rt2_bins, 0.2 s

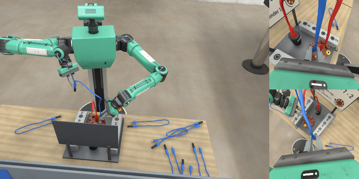R 544 -143 367, 30 21 -93, 56 -83 0, 14. L 655 6 166, 5 -71 -70, -99 -10 3, 15. Base. Camera 1588 13 1219, -73 16 -66, 18 98 4

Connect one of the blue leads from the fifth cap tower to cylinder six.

0 143 118 90 133 118 112 255 134 110 125 130 126 129 255 128 128 128
